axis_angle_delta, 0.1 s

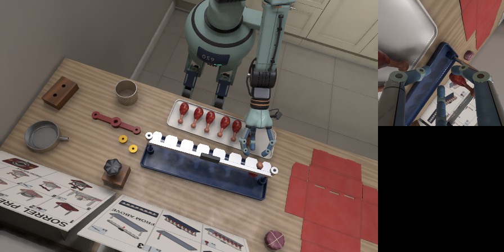R 499 236 72, 69 22 -69, 69 9 72, 47, tips 0 -31 146, 28 16 147, -27 16 146. Base. Camera 908 41 910, -46 -5 -89, -27 96 9

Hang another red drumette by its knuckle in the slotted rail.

position: -1.1 -0.2 0.0; rotation: 0.12 0.99 0.01 9.2; gripper: 4.8; thumb: 0.0 0.0 -0.1; index: 0.0 0.0 0.0; middle: 0.0 0.0 0.0
base: 0.0 0.0 0.0
